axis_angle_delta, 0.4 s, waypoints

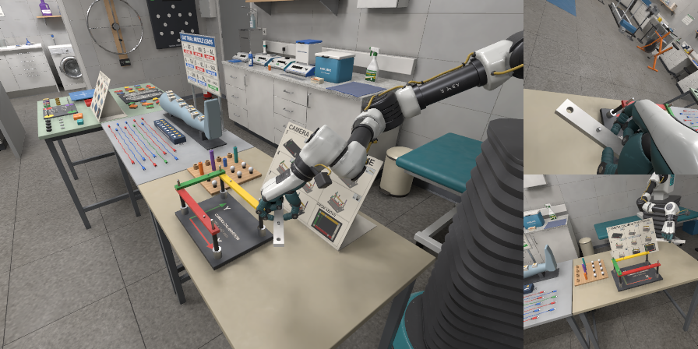R 392 -672 998, 0 1 -100, 37 -93 -1, 10, tips 18 29 107, 18 63 108, 7 45 63, -9 41 57, -21 38 54. Base. Camera 911 -483 1466, -78 -35 -52, -38 92 -4

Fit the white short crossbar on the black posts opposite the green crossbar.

position: 0.0 -0.1 0.0; gripper: 0.0; thumb: 0.0 1.1 -0.6; index: 0.2 -1.3 -0.7; middle: 0.0 0.0 0.0; ring: 0.0 0.0 -0.1; little: 0.0 0.1 0.0
base: 9.0 1.4 -8.6
